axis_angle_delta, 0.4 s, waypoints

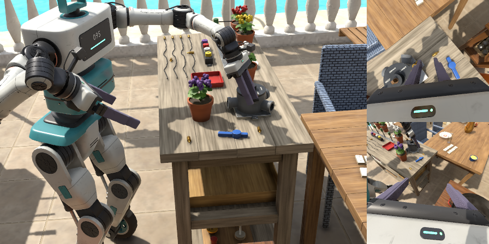R 456 -401 343, 39 64 -66, 81 -58 -9, 128. L 671 185 112, 41 -4 -91, -9 -100 0, 40. Base. Camera 1027 -1328 932, -34 79 -51, 93 36 -5

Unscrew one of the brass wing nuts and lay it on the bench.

right position: 0.0 0.0 0.0
left position: 0.2 3.9 0.0; rotation: -0.34 -0.80 -0.50 0.3
base: 0.0 0.0 0.0
